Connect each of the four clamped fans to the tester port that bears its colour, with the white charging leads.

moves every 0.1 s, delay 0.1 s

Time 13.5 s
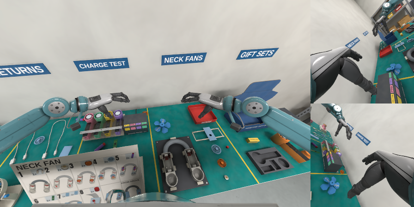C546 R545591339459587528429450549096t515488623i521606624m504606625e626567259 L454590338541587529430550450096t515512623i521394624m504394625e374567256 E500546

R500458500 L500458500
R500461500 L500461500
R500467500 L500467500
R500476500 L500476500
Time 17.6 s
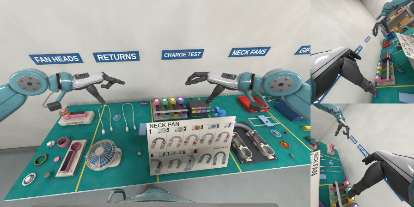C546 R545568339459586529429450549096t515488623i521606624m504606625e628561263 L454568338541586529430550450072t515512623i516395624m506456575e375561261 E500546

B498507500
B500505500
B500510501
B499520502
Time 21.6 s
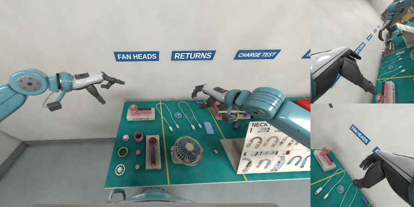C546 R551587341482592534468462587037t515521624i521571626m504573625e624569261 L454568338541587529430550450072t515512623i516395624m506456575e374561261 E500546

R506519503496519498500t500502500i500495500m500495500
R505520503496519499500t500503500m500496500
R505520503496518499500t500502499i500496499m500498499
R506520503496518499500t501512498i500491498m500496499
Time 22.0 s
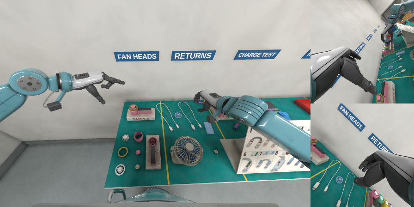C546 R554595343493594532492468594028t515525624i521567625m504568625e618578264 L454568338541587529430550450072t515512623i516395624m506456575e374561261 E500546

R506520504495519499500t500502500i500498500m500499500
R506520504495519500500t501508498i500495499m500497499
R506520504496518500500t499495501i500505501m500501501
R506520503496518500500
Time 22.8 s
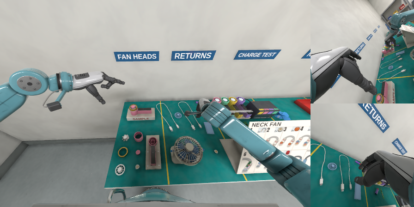C546 R559611345505598520541479589028t515526624i521568625m504568626e601592269 L454568338541587529430550450072t515512623i516395624m506456575e374561261 E500546

R507520504496518502500
R507519504497518502500
R507519503497518502500
R507520503497519503500
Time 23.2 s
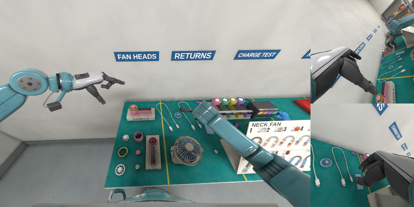C546 R562620346506599514564486576028t515525624i521568625m504568626e594595271 L454568338541587529430550450072t515512623i516395624m506456575e374561261 E500546

R507520504497519503500
R507520504497518503500
R507520503497518503500
R507519503497518503500
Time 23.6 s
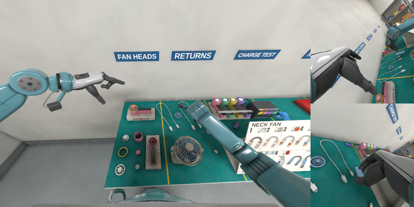C546 R565630348504600507585493553028t515525624i521568625m504568626e586598273 L454568338541587529430550450072t515512623i516395624m506456575e374561261 E500546

R507519504497518503500
R507520504497518503500
R507522503497518503500e486499509
R505527502498514502500
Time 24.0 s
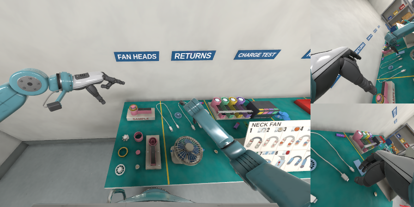C546 R568639349501600501596499529028t515525624i521568625m504568626e579598276 L454568338541587529430550450072t515512623i516395624m506456575e374561261 E500546

R503530502498509501500
R502527500
R501520500
R500511500
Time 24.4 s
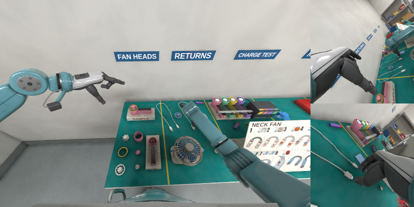C546 R569649349500600499597500524028t515525624i521568625m504568626e575599277 L454568338541587529430550450072t515512623i516395624m506456575e374561261 E500546

R500504500
hold
hold
R498504504
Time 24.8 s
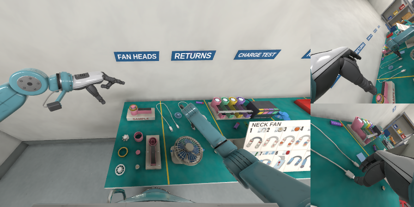C546 R569649349500600500597500524028t515525624i521568625m504568626e575599277 L454568338541587529430550450072t515512623i516395624m506456575e374561261 E500546

R497509509500499500500
R497513511
R497515510501499500500
R498513507
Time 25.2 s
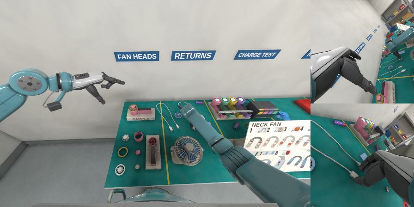C546 R567655354500600500597500525028t515525624i521568625m504568626e571598279 L454568338541587529430550450072t515512623i516395624m506456575e374561261 E500546

R499510503
R500508500
R500508500
hold
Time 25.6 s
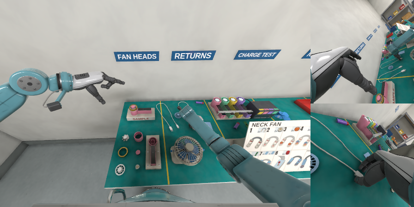C546 R567658354500600501597500526028t514525624i521568625m504568625e570598280 L454568338541587529430550450072t515512623i516395624m506456575e374561261 E500546

hold
Rt501500500
hold
Rt501503500i500497500m500497500
Rt501505500i500495500m500495500
hold
R501503499499500500500t501505500i500495500m500495500
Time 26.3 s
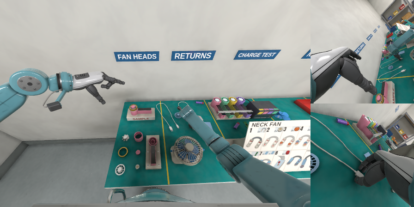C546 R567658354500600501597500526024t514526624i521565625m504565625e570598280 L454568338541587529430550450072t515512623i516395624m506456575e374561261 E500546

Rt501506500i500495500m500495500
Ri500495500m500495500
Rt501506500i500494500m500495500
Rt501507500i500494500m500494500
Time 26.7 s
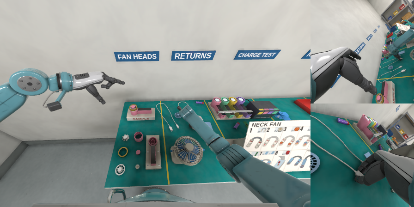C546 R567658354499600500597501526016t515529625i521560626m504559626e570598280 L454568338541587529430550450072t515512623i516395624m506456575e374561261 E500546

Rt501505499i500498499m500499499
R501504499t501510497i500496498m500498498
Rt502515495i499494497m500497498
Rt502517495i499492497m500496498
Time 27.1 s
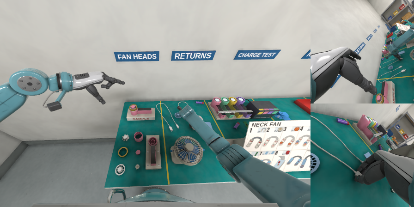C546 R567658354499600500597501526014t514530625i521558625m504558625e570598280 L454568338541587529430550450072t515512623i516395624m506456575e374561261 E500546

hold
Rm500495498
hold
hold
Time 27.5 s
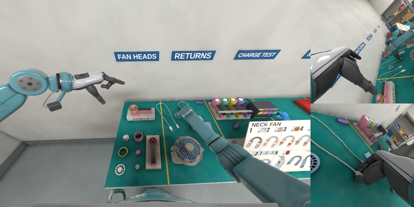C546 R567658354499600500597501526013t515530625i521558625m504558625e570598280 L454568338541587529430550450072t515512623i516395624m506456575e374561261 E500546

hold
R501494499t502521493i500488495m501494497 L505501500503501502500t500495501i500510501
R501483499t502523492i500487495m501493497 L511501499506502504500t500489501i500516500
R501467500 L517502498509503506500t500488501i500516497
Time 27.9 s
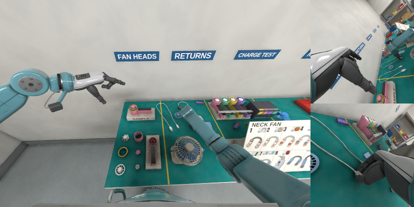C546 R567653354500600500597500526012t515531624i522557625m504558625e571598280 L457569338538586533427550454058t515505624i516407625m506456575e374561261 E500546

R501457500e513495503 L522503497512504508500t500488499i500513489
R500451500e513493506 L525503497514505509500t500489494i500513483
R500450500500499500500i498487495e510491507 L526503497515506510500t500488487i501511486
R500450500502498499500e509491507 L526504496516506510500t500488484i501510493
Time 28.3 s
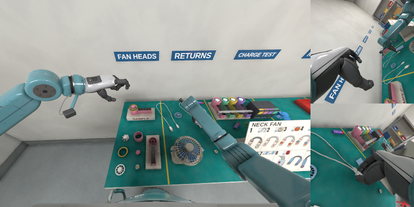C546 R567635354500600501597500526012t515531624i522557625m504558625e576595282 L466570337530583546418547468037t516492619i516423609m506456575e378564267 E500546

R498450500504497498500e493500502 L525504496516505509500t500490487i501510498
R498451500505496496500e472511495 L525505496516505508500t501488493i500505500
R500451499507496495500e465513493 L525505497516506508500t501490497i500505500
R502451497510495494500e478508494 L525505497516506508500t501495499i500503500
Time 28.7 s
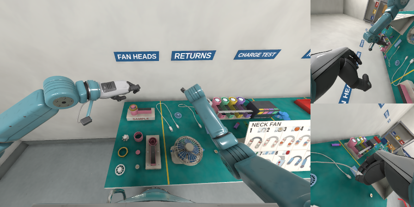C546 R567611354505599511594492532012t515531624i521558625m504558625e568597281 L478571337524573565410541488018t517477607i517431608m506456575e384570272 E500546

R502450498512493492500e491503497 L525504496517506508500
R503450499512492491500 L525505496517506507500
R502450499513492491500 L524505497517505507500t500498500
R503450500513492491500 L524505497517505506500t500497500
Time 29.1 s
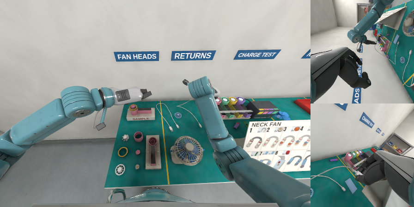C546 R569589354514594530588474539012t515531624i521558625m504558625e568597281 L488573336522557579405531504016t517476606i517433608m506457575e391576276 E500546

R503451500513492490500 L524505497517505506500
R502450500512492490500 L524506497518505506500t500499499i500503499m500500499
R500451500512493490500 L523506497518505506500t500499500i500501500m500500499
R499451500512493489500 L523506498518505505500i500499500m500499500
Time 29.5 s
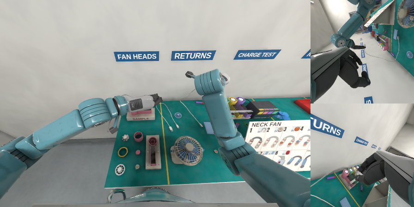C546 R569570355522586547580457542012t515531624i521558625m504558625e572593285 L497574335524539589404521516013t517473606i517435607m506457574e398582277 E500546

R500451500512494489500e500492509 L523506498518504504500i500499500m500500501
R500451500512494489500 L523506498519504504500i500499500
R499451499512494488500 L523506497519504504500
R499451499512495488500e500489510 L521505498517503503500
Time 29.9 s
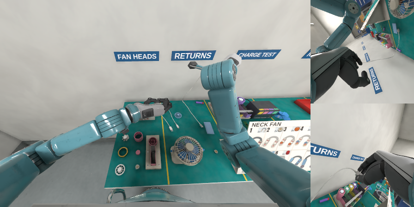C546 R570546355531569565565435539012t514531624i521558625m504558625e574589289 L508576335528513595404507527013t517473606i517433608m506457575e405589276 E500546

R498451499512495488500e498490510 L519505499515503502500
R498451499512496488500e504486511 L514504499512502502500
R499451498512496487500 L509503499508501502500
R499452498512497487500 L506501499504501501500
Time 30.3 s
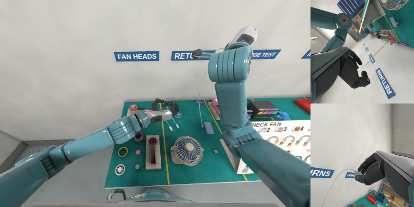C546 R569527355537553576552420531012t514531624i521558625m504558625e575582294 L513577334530500595405501530013t517473606i517433608m506457575e410593275 E500546

R498452499511497487500 L502501500
R498452499511497486500e513479510
R499452499511498486500e515478509 L499500500500500500500
R499452498512498487500e514477508
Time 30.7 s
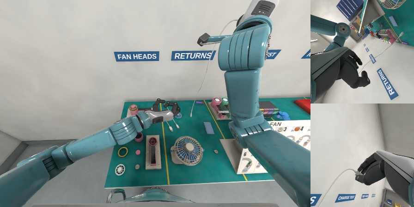C546 R569503355543529585531406516012t514531624i521558625m504558625e580574298 L514577334531498595405500531013t517473606i517433608m506457575e410593275 E500546

R498451498512499487500e513477507
R498452498511499486500e514477506
R498452499511500486500e513476506
R499452498511500486500
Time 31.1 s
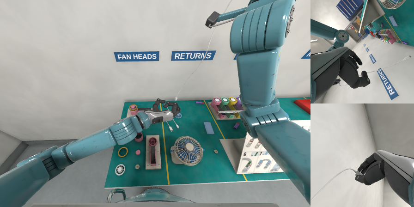C546 R568484354546509588514401502012t514531624i521558625m504558625e585563302 L514577334531499595405500531013t517473606i517433608m506457575e410593275 E500546

R498453498511500487500
R498456498509500488500 L500499500
R496460499508501490500
R495467498506501493500e502479504
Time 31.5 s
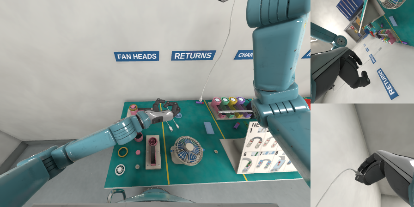C546 R567464353547489588497401489012t514531624i521558625m504558625e587553304 L514576334531499595405500531013t517473606i517433608m506457575e410593275 E500546

R492474498504500495500e501481503
R490480498
R488484498502499498500
R486487499
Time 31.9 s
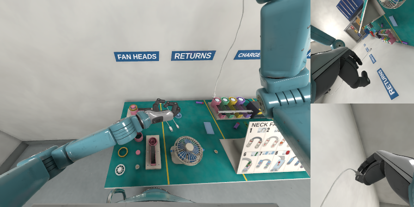C546 R562454353546482587492402484012t514531624i521558625m504558625e586546306 L514577335530498595405500530013t517473606i517433608m506457575e410593275 E500546

R484488499
R481489498
R479489497
R478491497
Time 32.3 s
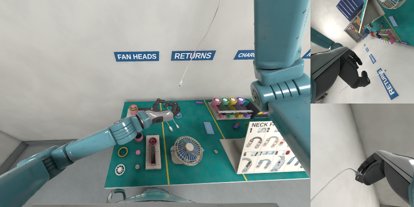C546 R554449352545482587492402484012t514531624i521558625m504558625e579541308 L514577335530499595405500530013t517473606i517433608m506457575e410593275 E500546

R477493497
R477496497e482491504
R477498497e489489502
R479500498e491489501
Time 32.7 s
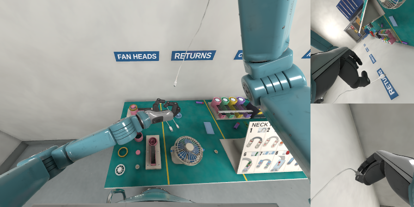C546 R546447350546482587492402484012t514531624i521558625m504558625e572537309 L514576334530499595405500530013t517473606i517433608m506457575e410593275 E500546

R481500497e492490501
R483500498e495488500
R485500499m500492496e495489500
R488500498e495492500
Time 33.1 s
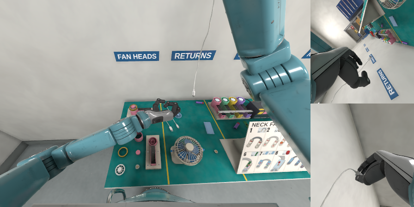C546 R538448349546482587492402484012t514531624i521558625m504558625e570533309 L514577335531498595405500531013t517473606i517433608m506457575e410593275 E500546

R490501499
R492499499
R494500499
R497500500
